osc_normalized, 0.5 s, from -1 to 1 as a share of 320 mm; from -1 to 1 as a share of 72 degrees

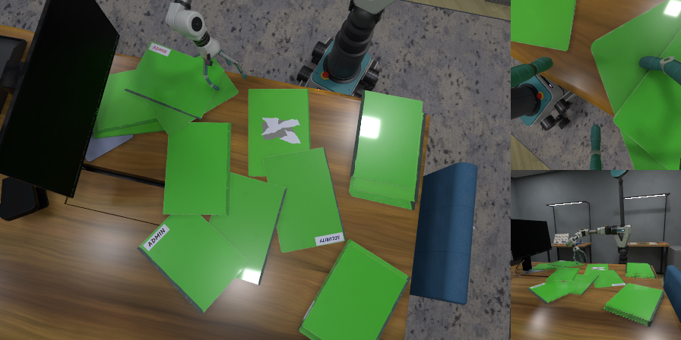R 509 -347 31, -3 47 -88, 15 -87 -47, 126, tips 0 -69 199, 60 34 199, -60 35 200. Base. Camera 1105 110 1418, -22 -12 -97, -51 86 1

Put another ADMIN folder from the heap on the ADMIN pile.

[-0.002, -0.038, 0.002, -0.005, -0.004, 0.007, -0.44, 0.000, 0.000, 0.000, -0.003, 0.002, 0.003, 0.000, 0.000, 0.000, 0.000, 0.000, 0.000]
